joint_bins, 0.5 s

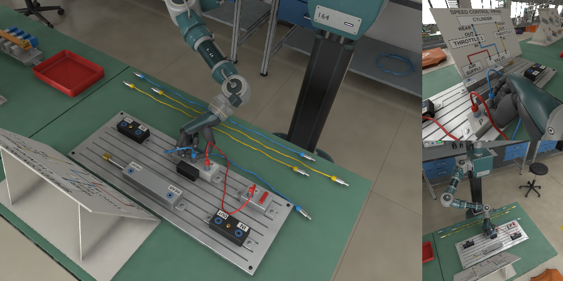R joints 69 43 -98 106 9 -76 152, 621 -124 49, 58 32 -74, 57 -82 9, 2, tips 22 34 106, 19 58 108, 7 45 62, -10 43 56, -22 42 51. Torso joints 668. Base. Camera 1082 217 782, -56 -35 -75, -56 83 3

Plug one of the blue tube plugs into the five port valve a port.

136 133 130 135 142 130 125 0 128 128 128 128 128 129 128 128 128 128 128 128 128 128 128 129 128 128 128
